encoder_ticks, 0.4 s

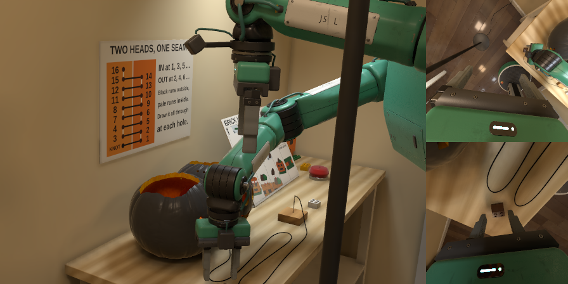R joints 70 -17 -92 49 -107 79 -33, 586 213 807, 0 0 -100, -98 -18 0, 49. L joints 119 63 -106 97 104 -99 33, 566 420 1163, 0 0 -100, 0 -100 0, 110. Torso joints 663. Base. Camera 636 1219 1345, -2 -97 -24, -100 1 5
2839,1860,996,2601,827,2952,1671,49,3401,2769,848,3152,3229,924,2424,110,663,0,0,2048

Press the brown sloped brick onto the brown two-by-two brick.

2831,1865,990,2608,820,2941,1681,49,3401,2769,848,3152,3229,924,2424,110,663,0,0,2048
